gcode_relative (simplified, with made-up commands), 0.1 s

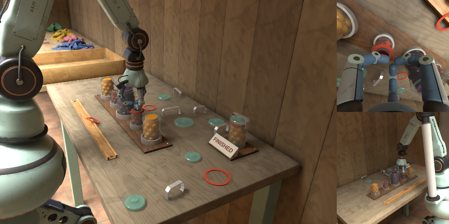R 322 36 81, 0 8 -100, -1 100 8, 11, tips 0 -17 133, 10 6 132, -10 6 132. Base. Camera -39 -840 491, 45 79 -42, 87 -49 2

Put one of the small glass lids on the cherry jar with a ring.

G91 G1 X0.0 Y0.0 Z0.0 A0.0 B0.0 C0.0 S19.3
